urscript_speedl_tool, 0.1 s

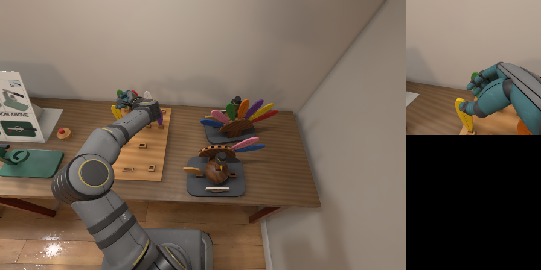R -304 599 515, -82 57 2, 2 0 100, 23, tips 12 21 105, 18 57 105, 3 57 105. Base. Camera 770, 5 85 53, 100 -6 0

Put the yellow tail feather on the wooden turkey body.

speedl(in_tool([-0.016, -0.001, 0.026, 0.00, 0.00, 0.00]), a=5)
rq_move(182)
set_thumb([0.000, 0.000, 0.000])
set_index([0.000, 0.000, 0.000])
set_middle([0.000, 0.000, 0.000])
set_base([0.000, 0.000, 0.00])
